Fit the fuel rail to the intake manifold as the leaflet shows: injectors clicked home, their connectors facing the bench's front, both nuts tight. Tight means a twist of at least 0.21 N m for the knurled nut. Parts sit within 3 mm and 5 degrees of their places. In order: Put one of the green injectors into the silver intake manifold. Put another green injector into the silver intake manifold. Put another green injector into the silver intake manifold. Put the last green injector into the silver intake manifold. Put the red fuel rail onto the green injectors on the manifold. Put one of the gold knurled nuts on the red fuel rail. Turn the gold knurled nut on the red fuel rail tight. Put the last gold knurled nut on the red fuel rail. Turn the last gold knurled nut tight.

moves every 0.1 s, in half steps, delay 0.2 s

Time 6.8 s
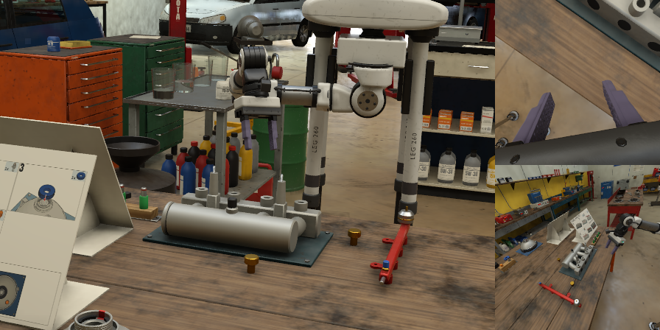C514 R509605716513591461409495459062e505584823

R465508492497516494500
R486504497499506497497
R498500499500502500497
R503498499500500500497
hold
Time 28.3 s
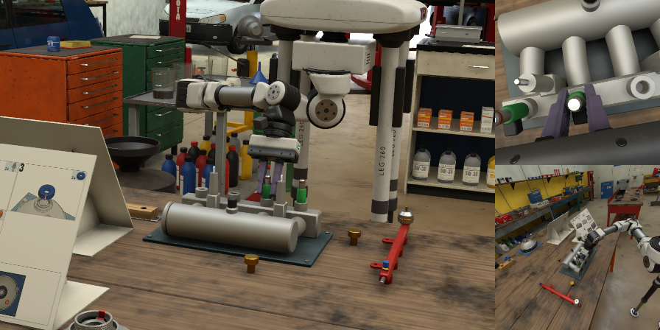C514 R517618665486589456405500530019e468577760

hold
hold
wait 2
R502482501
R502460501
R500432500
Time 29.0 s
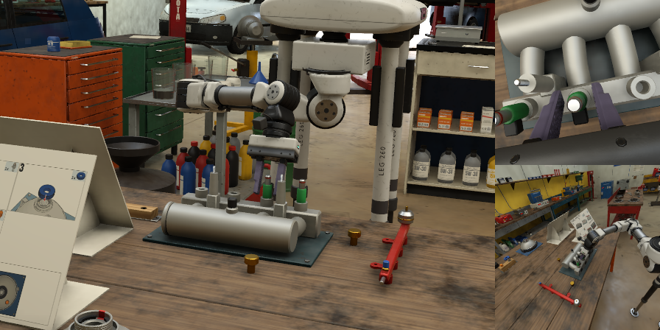C514 R517616665487589457405501530036e468577760

R495414502
R469416510e502474517
R440436517500498500500
R415466523500496500500
R402490527500494500500
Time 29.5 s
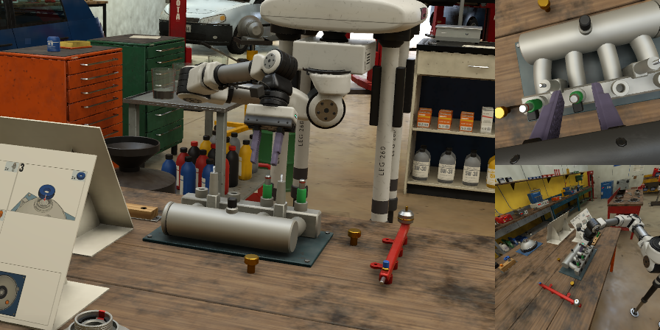C514 R510597667487589456405501530036e468570764

R396502529500494500500
R395502528499496502500
R395502528499496502500
R395502530500494500500
R395502530500494500500
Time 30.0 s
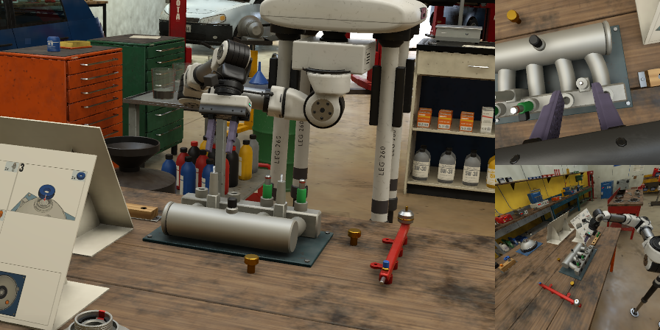C514 R486596673489589456403501525036e468576779

R396502529
R396502529499496502500
R396502529499496502500
R394502529499496502500
R396502529499496502500
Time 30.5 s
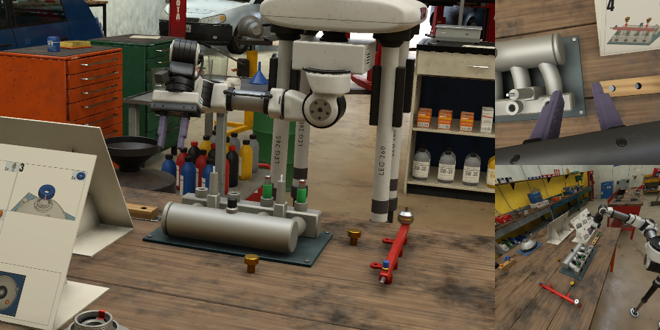C514 R454597682491589455402501520036e470582790

R396504529500496500500
R397510527500496500500
R403526525499496502500
R411544523499496502500
R430566518499496502500
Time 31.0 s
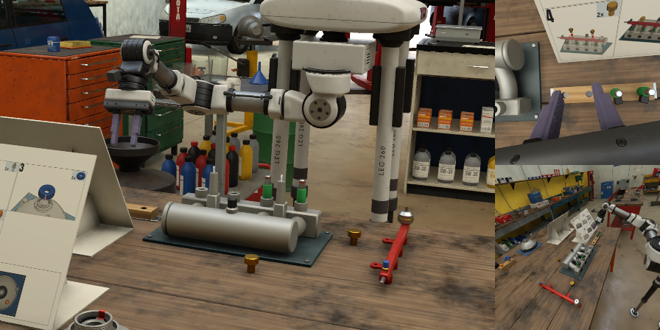C514 R427600689494589454401501516036e469584790

R452580512
R475570507
R492550502
R500526500
hold
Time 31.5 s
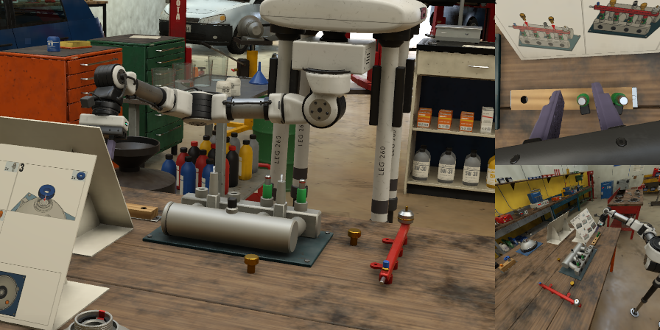C514 R416617693494589454401501514036e470592789

hold
hold
R501512503
R501526507502502501500e502520504
R501536507
R500538504
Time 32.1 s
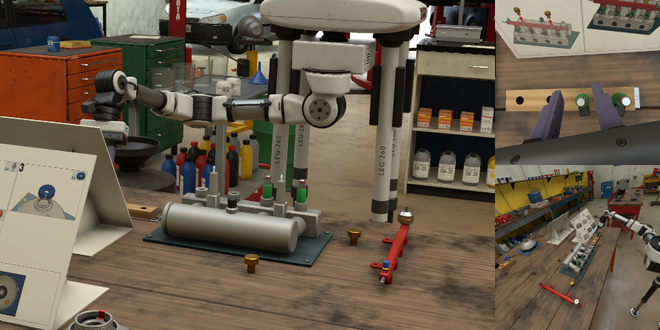C514 R416620693494589454401500514036e470595790

R499538502
R499538502
R500536500
R500530500
R500518500
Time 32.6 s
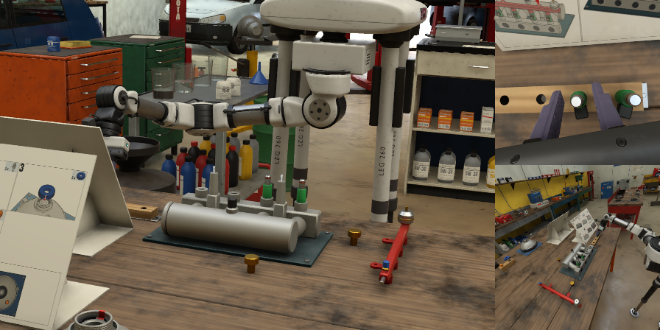C514 R416630694493589455401500515036e472600791

hold
hold
R500500500500500500464
hold
hold
hold
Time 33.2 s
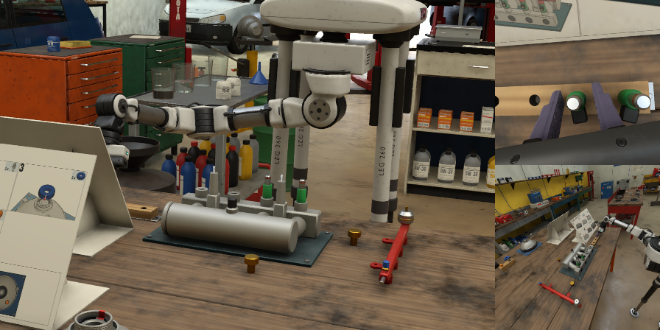C514 R416633694493589455401500515036e472602792

hold
hold
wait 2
R500482500
R500462500
R501440498
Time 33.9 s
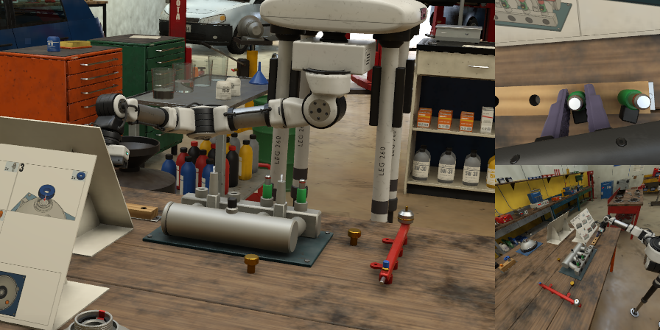C514 R416633694493589455401500515019e472601792

R505424498
R517412498500502500500
R535412495
R565440491500504500500
R591470485501508498500
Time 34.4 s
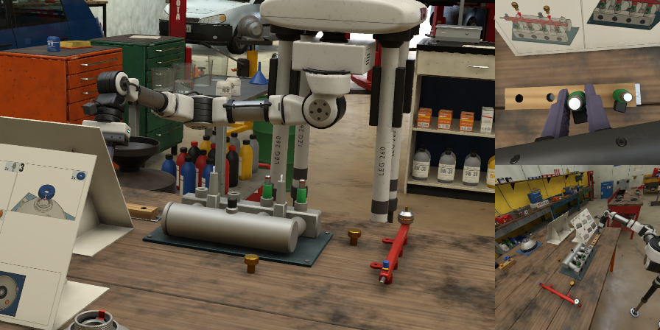C514 R418614693492589455401500516019e470590791

R602492482501508498500
R606500484501508498500e506510517
R606504484500508500500e505512512
R607502482500508500500
R607504482501508498500
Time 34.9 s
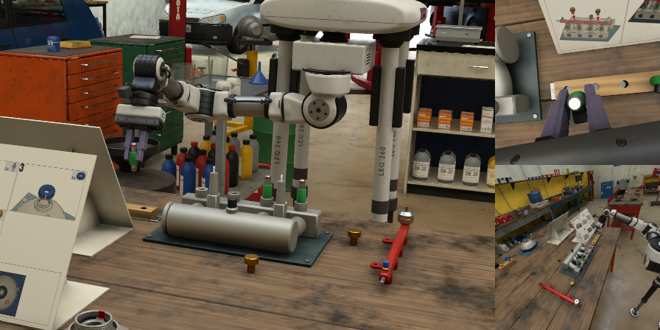C514 R443608689489589455403500523019e472590796

R607502482501508498500
R606502480501506498500
R605502477500506500500
R602504470
R595504466e487492446
